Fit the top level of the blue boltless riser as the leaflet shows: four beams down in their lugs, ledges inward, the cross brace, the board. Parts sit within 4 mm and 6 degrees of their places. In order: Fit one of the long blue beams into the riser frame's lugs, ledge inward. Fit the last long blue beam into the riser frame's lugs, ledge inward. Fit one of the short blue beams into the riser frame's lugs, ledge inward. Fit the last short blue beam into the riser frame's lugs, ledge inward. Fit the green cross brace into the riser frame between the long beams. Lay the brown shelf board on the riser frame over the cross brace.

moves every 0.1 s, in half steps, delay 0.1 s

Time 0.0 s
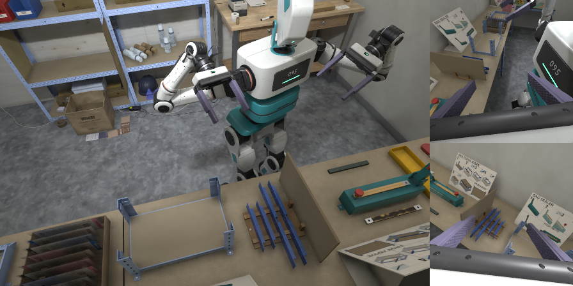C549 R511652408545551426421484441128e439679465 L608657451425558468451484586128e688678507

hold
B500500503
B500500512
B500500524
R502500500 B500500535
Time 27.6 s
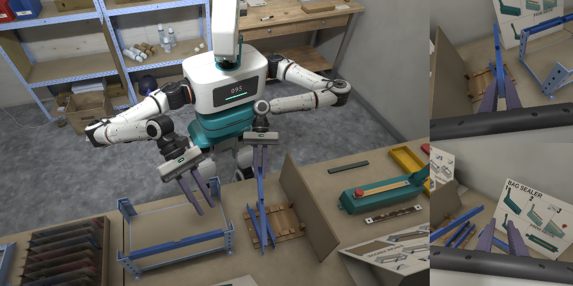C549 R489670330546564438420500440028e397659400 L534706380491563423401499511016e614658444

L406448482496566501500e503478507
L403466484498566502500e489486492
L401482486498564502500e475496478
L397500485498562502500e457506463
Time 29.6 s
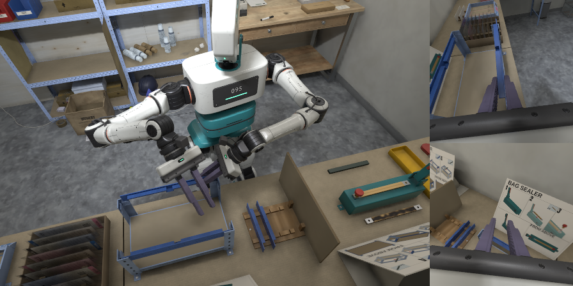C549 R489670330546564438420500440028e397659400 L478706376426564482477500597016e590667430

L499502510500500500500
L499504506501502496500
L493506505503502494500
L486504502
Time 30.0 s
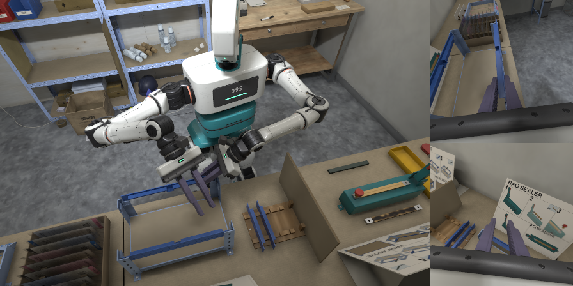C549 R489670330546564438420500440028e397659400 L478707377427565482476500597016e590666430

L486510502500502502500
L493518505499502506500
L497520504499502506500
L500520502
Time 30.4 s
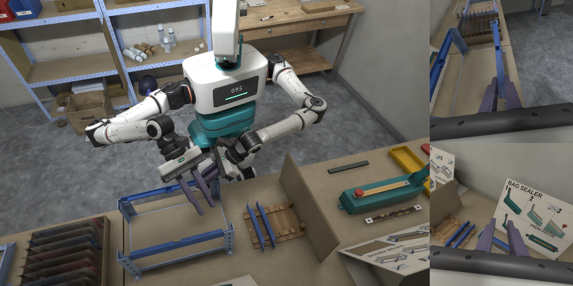C549 R490670330546564438420500440028e397659400 L477709376426565482476500597016e589667429

L500520500500500502500
L500520500
L500514500
L500510500
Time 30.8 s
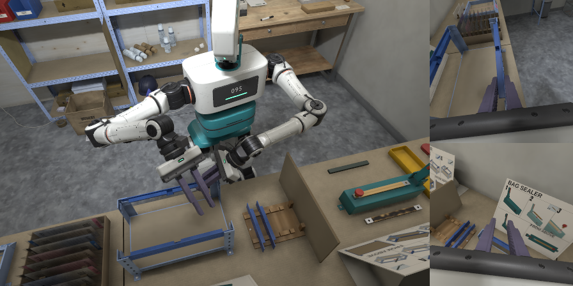C549 R489670330546564438420500440028e397659400 L477713376425564482476500597016e590671430

hold
hold
L500500500500500502500
hold
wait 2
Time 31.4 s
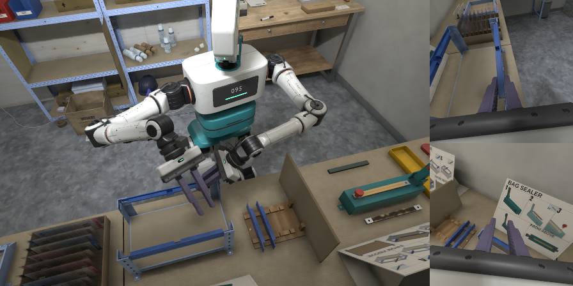C549 R489670330546564438420500440028e397659400 L477713376425564482476500597016e590671430

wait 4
L500500500500500500512
hold
hold
hold
L502498500
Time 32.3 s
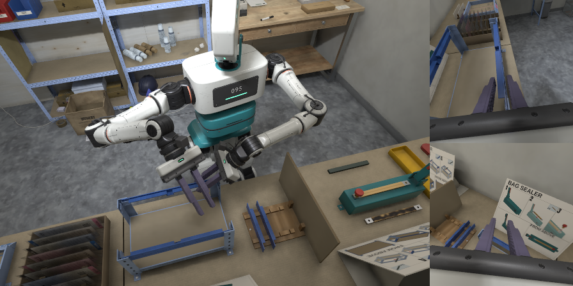C549 R489670330546564438420500440028e397659400 L477713376425564482476500597028e590671430

L508486501500500498500
L520472503
L544460506500490498500
R502502502 L572452506500478500500
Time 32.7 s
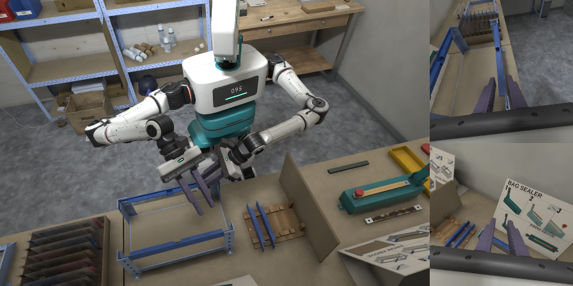C549 R489670330546564438420500440028e397659400 L480709377426564481475500597028e591669430

R515514508508502503500 L594450508500472500500
R532532513517506509500 L610454510502468500500
R553552522528510514500 L616458509502466500500
R568570530538514520500 L618460509500466500500
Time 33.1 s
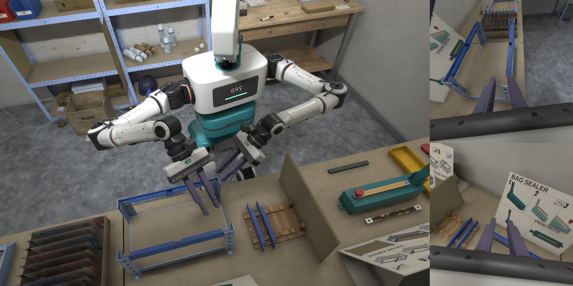C549 R494675332541571443418502443028e401659396 L501698379432564464454500589028e609658440

R576582535544518520500 L620460509500464498500
R579586538544520520500 L620462509502462498500e561464582
R577592540542520520500 L620462509502458500500e552466584
R573594537538520520500 L622464510500454500500
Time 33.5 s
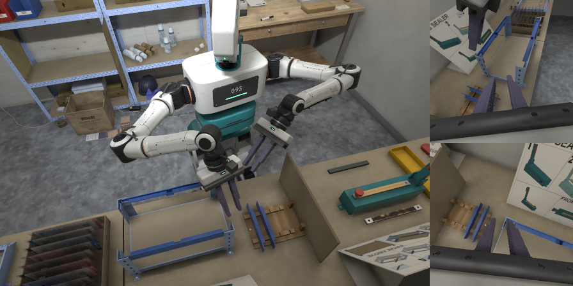C549 R511693340523591466411506456028e424657382 L528689381445564447430500572028e625650457

R568598532536520519500 L624464508500450500500
R564602530532518517500 L626464508502446500500
R555600524526514514500 L622466510502444500500
R546594519523512511500 L612470510500446498500e511478550
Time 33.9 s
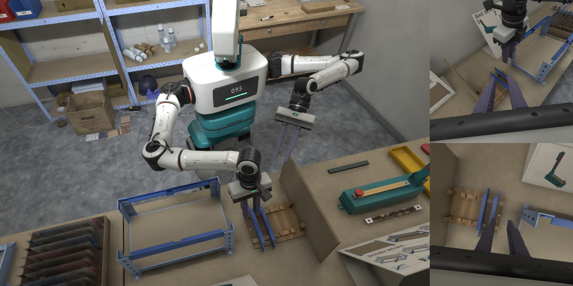C549 R526715347505599490405502470028e449662376 L555681383469564430408499540028e634646475

R535574511515510506500 L588478509500458498500
R523554505508506503500 L560486505500472498500
R512528502 L532492503500486500500
hold
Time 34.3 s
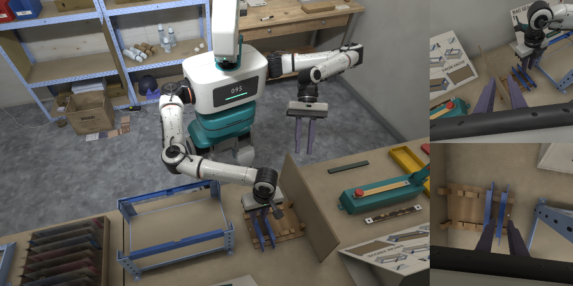C549 R533730350499600501403500477028e463669377 L572677385490564424401500513028e636643484

hold
hold
hold
R500500500
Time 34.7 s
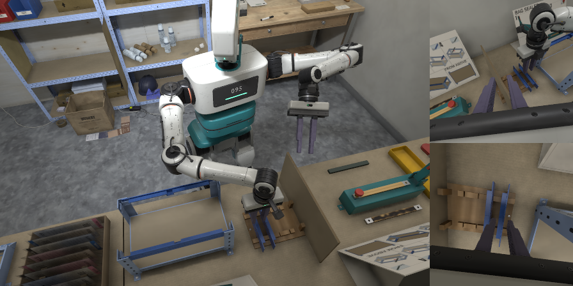C549 R533730350500600500403500476028e463669377 L573676385490564424401499512028e636644485

R500510500
R498528498
R498542498
R500548498
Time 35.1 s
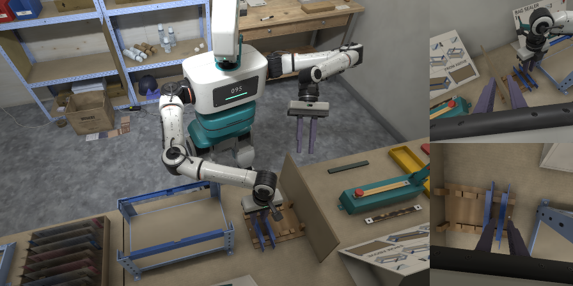C549 R533734349500600500403500476028e463670377 L573676385490564424401499512028e636644485

R500546498
R500542498
R500532500
hold
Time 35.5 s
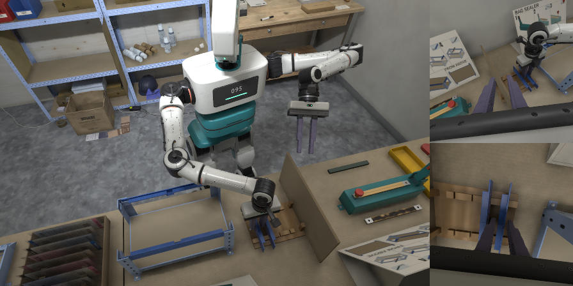C549 R533744349500600500403500476028e463675378 L573676385490564424401499512028e636644485

hold
R500500500500500500472
hold
hold
hold
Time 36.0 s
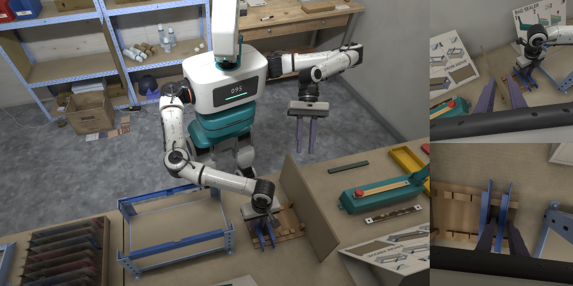C549 R533745349500600500403500476028e463676378 L573676385490564424401499512028e636644485

R500500500
hold
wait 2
R500480500
R500456500500496500500
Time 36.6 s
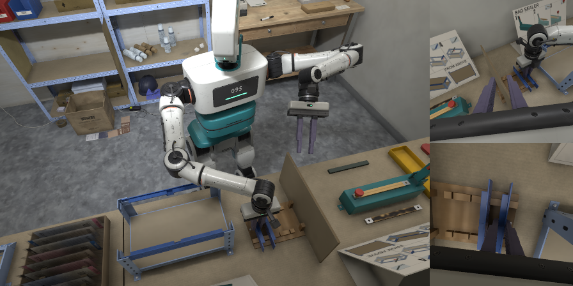C549 R533745349500600500403500476016e463676378 L573676385490564424401499512028e636644485

R496434501500480502500
R492426503501462504500
R488428502501446506500
R483436504501436508500
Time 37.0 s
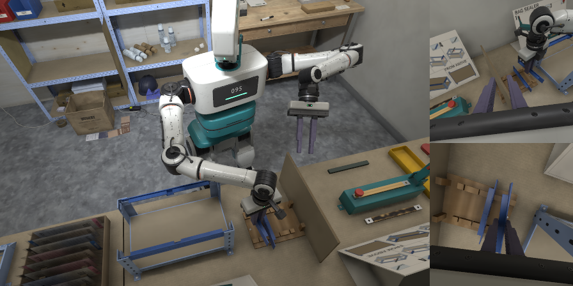C549 R531730349498600500410498457016e463670377 L573676385490564424401499512028e636644485

R483444506499432506500
R485452504499432506500
R487458504497432504500
R490462503497432504500
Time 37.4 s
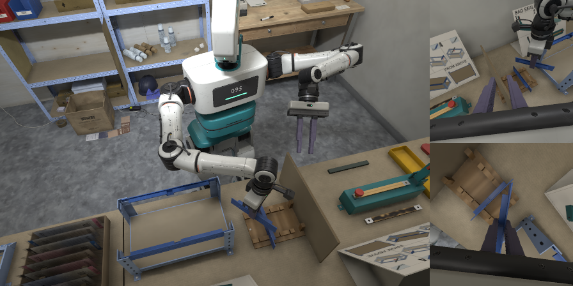C549 R528719350494600497444494418016e462663376 L573676385490564424401499512028e636644485

R490464503499432504500
R491464505500432502500
R489466504498432502500
R489468504500432502500
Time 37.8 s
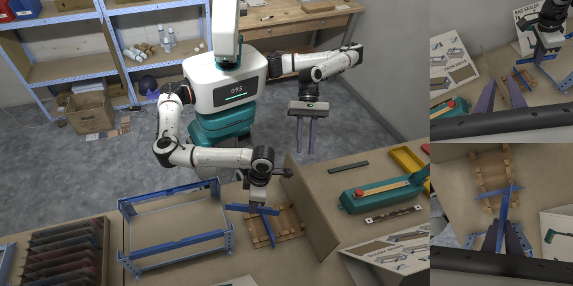C549 R526711351495600492493492401016e459658376 L573676385490564424401499512028e636644485

R487472504502432500500
R485472504502432500500
R483474504500432500500
R481476505502432500500
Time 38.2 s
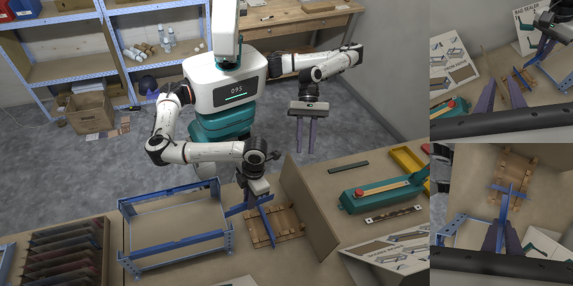C549 R523704352499600491544492411016e453656376 L573676385490564424401499512028e636644485

R475478506504432501500
R471482506504432501500e463480505
R465486505504432503500e461478506
R461488506504432503500e461490506
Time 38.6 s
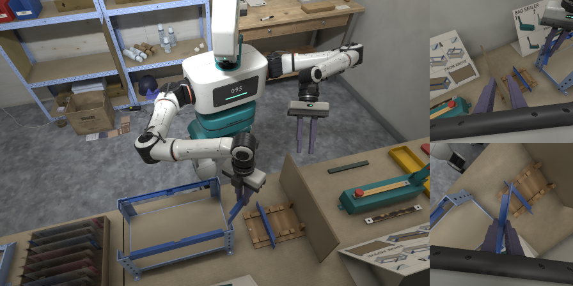C549 R517700353504600494583494445016e446653377 L573676385490564424401499512028e636643485

R454494508503432505500
R449500505505432505500
R449506505505436505500e460498508
R451510503503442507500e462490511
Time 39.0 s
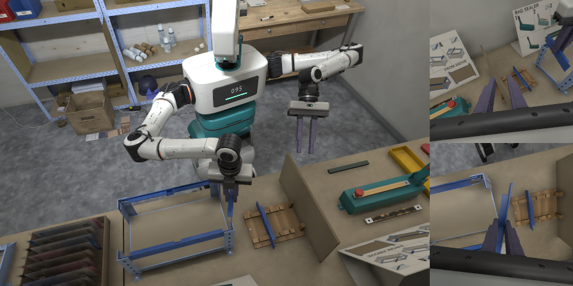C549 R507699355503600499600497493016e437653378 L573676385490564424401499512028e636644485

R465512503501456506500e477494507
R480510501501470504500
R490506501502484502500
hold
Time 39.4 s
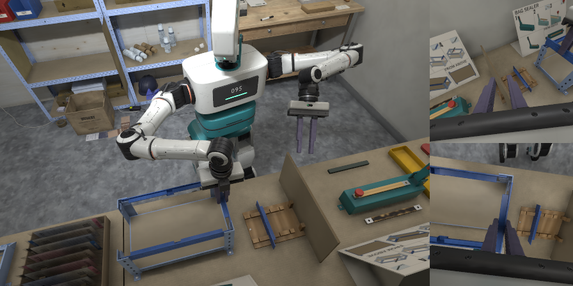C549 R500702355500600500597500523016e431652380 L573676385490564424401499512028e636643485

hold
R502500500
hold
hold
R500508502498500500500
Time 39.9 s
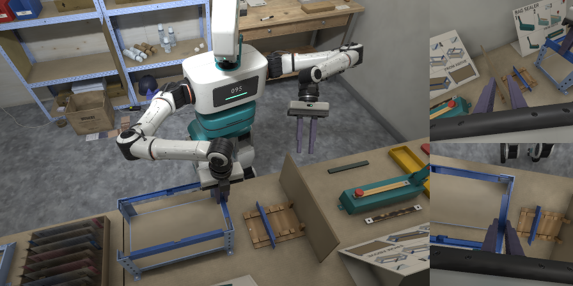C549 R500702355500600501597500524016e431652380 L573676385490564424401499512028e636643485

R498518502498502500500
R500520502
R504516503
R510510503
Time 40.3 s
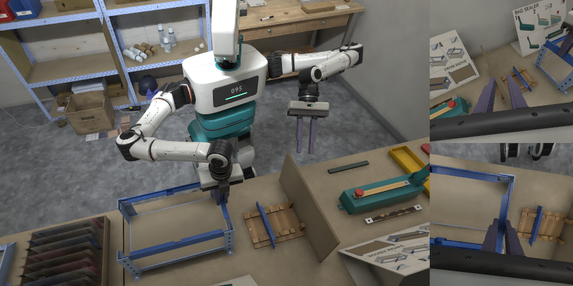C549 R500705356500600500597500523016e430653380 L573676385490564424401499512028e636643485

R512504502
R508502501496500499500
R508504501492500497500
R506506501493500495500
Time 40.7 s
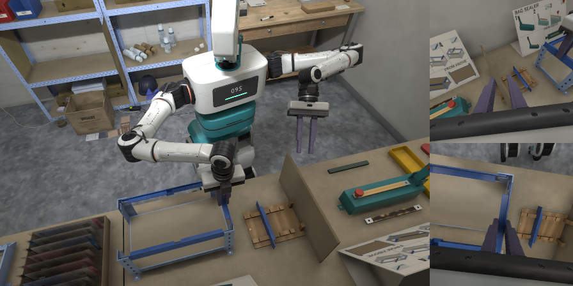C549 R501707356499600499597501523016e431654379 L573676385490564424401499512028e636643485

R506506503495500495500
R505506507496500497500
R504506513
R504508511504500499500
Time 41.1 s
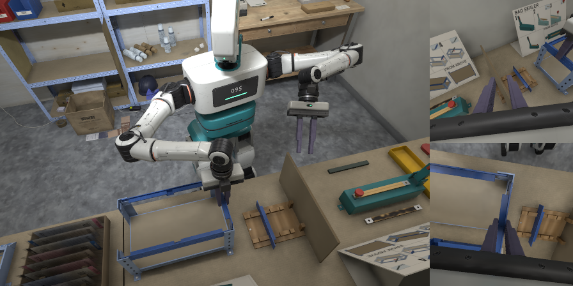C549 R501708356500600494597501523016e429654380 L573676385490564424401499512028e636643485

R505512507510500499500
R504516501
R502520498504500499500
R502520498502500498500
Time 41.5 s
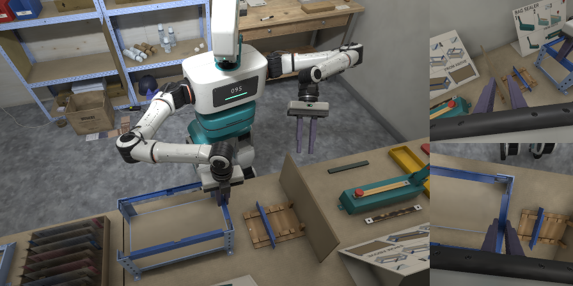C549 R500710357500600498597501523016e430656380 L573676385490564424401499512028e636643485

R502520498502500500500
hold
R500506500
hold
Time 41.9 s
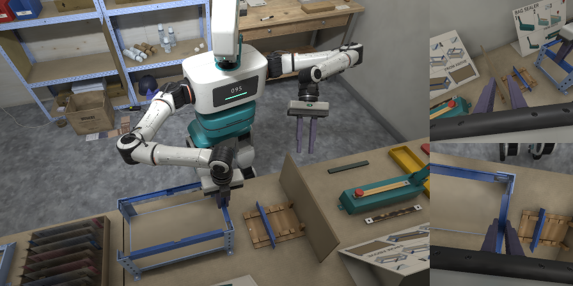C549 R500713357500600499597500523016e430657380 L573676385490564424401499512028e636643485

hold
R500500500
hold
hold
hold
R500500500500500500512
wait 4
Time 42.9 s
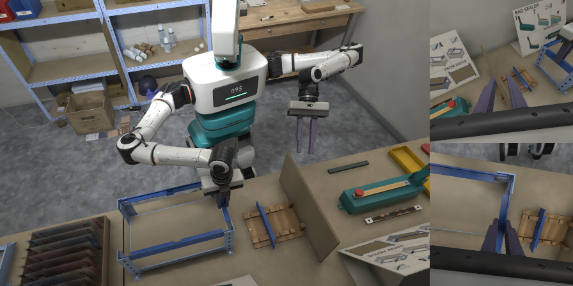C549 R500713357500600499597500523017e430657380 L573676385490564424401499512028e636643485

hold
R500494500
R500476500
R504458503502508500500
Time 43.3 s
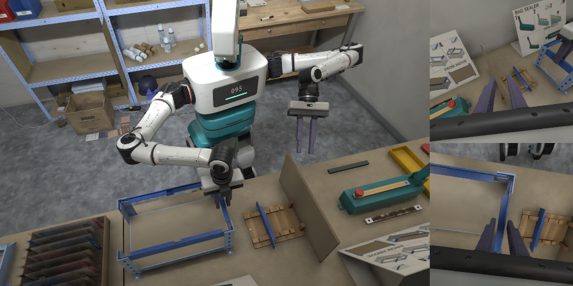C549 R500712357500600499597500523028e430657380 L573676385490564424401499512028e636643485

R509450509508528501500
R517450519512548502500
R527452524514560500500
R534454527515568496500
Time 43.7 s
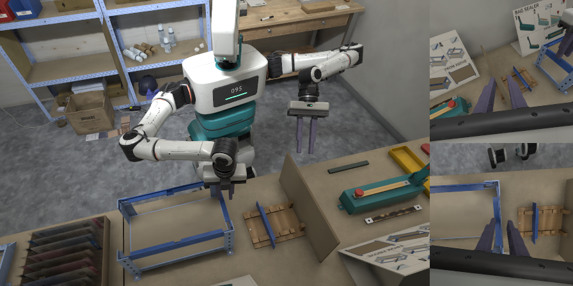C549 R503702360500600506600500497028e433653379 L573676385490564424401499512028e636643485

R541458526517570494500
R543464524517568492500
R545470521515568492500e504484503
R548474519514570490500
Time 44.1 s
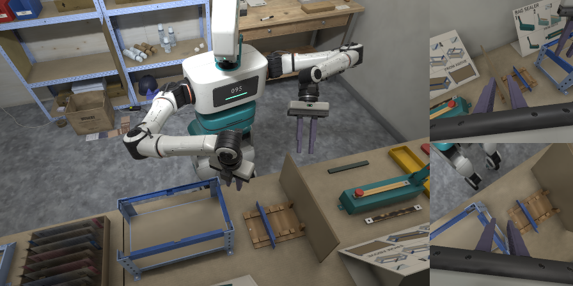C549 R512693365511598515585499447028e438650379 L573676385490564424401499512028e636643485

R550478515512570486500
R549484511512568484500
R547488507511568483500
R548492505507570481500
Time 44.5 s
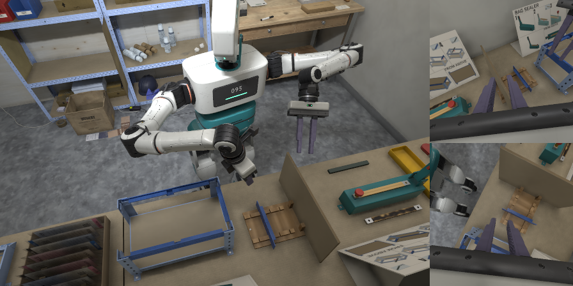C549 R523688368529595514546499411028e436648379 L573676385490564424401499512028e636643485

R548496501505570480500
R547502497503568480500
R546508492501568478500
R542512490497568477500e489492504
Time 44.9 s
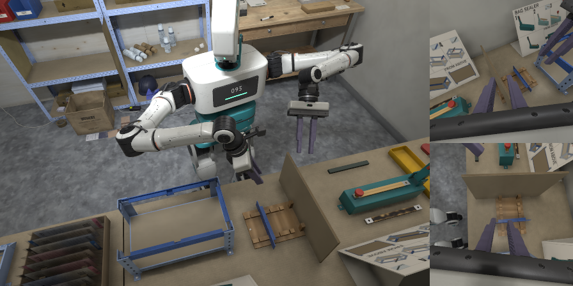C549 R534688368545589496495499400028e432648380 L573676385490564424401499512028e636643485

R536516487495568479500e504486503
R535524483493570481500
R531532478490570482500
R528538476488568482500
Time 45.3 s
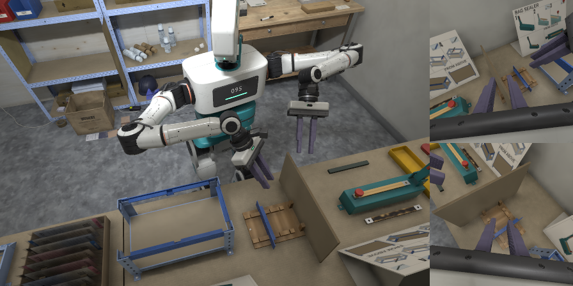C549 R542693365549581467445499417028e433646380 L573676385490564424401499512028e636644485

R520548473484568484500
R513560468482568485500
R506578460482568487500
R498592457483558489500
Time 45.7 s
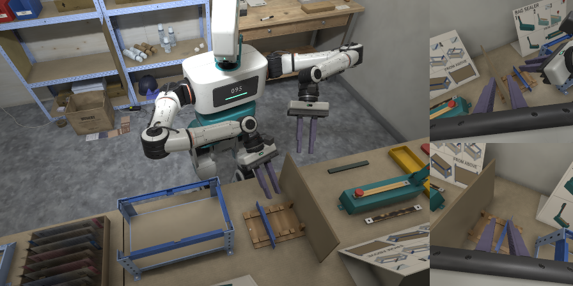C549 R546705358532570436411499454028e451648377 L573676385490564424401499512028e636643485

R492598460489536494500e557552500
R487590466494516499500e518546499
R488568474e500536498
R492544483
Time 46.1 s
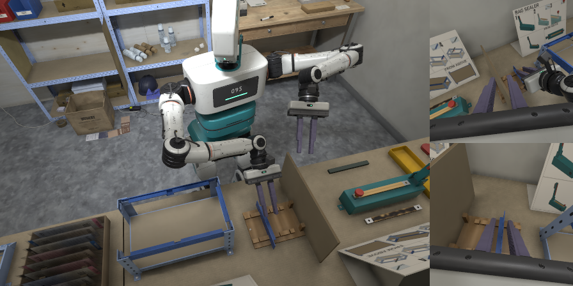C549 R544725350518564425403500477028e464660377 L573676385490564424401499512028e636644485

R497520493
R498506500
hold
hold
R500520500
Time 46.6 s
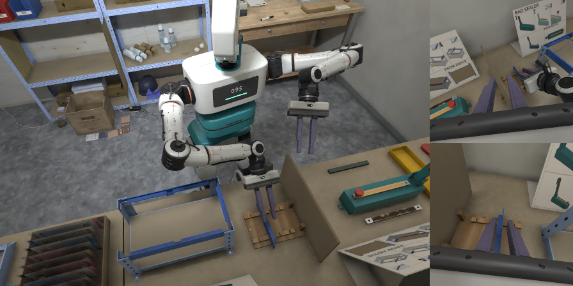C549 R544729349518564425403500476028e463663377 L573676385490564424401499512028e636644485

R500540500
R500548502500500498500
R500548502
R500546500
